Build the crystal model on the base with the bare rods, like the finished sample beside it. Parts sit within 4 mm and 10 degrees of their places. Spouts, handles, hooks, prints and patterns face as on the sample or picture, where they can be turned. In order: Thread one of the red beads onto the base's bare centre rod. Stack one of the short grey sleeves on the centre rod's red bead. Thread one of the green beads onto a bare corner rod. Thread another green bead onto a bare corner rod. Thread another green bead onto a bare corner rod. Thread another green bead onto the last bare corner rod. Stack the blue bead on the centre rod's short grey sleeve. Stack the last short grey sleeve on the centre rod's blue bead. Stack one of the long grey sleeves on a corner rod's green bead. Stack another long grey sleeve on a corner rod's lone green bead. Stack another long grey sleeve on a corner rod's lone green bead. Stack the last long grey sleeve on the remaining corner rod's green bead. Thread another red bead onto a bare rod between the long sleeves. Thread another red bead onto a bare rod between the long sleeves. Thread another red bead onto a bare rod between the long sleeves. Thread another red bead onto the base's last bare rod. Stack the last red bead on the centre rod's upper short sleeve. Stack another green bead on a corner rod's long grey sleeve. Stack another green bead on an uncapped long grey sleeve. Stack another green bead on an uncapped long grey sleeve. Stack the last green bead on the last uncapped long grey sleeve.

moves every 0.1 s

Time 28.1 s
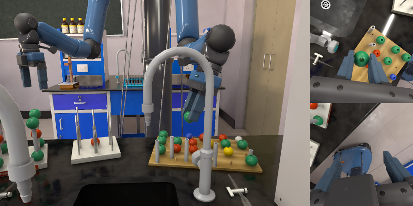C514 R385534460500600500413500550094e422498527 L522546400465593489470500596032e535500485

L448490513
L448491512
L448493512
L447494513
L447495513
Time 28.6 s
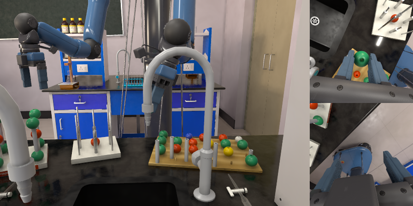C514 R385534460500600500413500550094e422498527 L496541406465593489470500596032e530501490

L448496513
L450497512
L455498510
L467498507
L479499505
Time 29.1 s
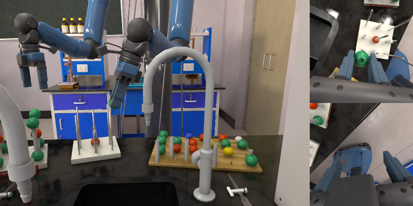C514 R385534460500600500413500550094e422498527 L468540413464593489471500596032e524500489

L491500503
hold
hold
hold
L500504500
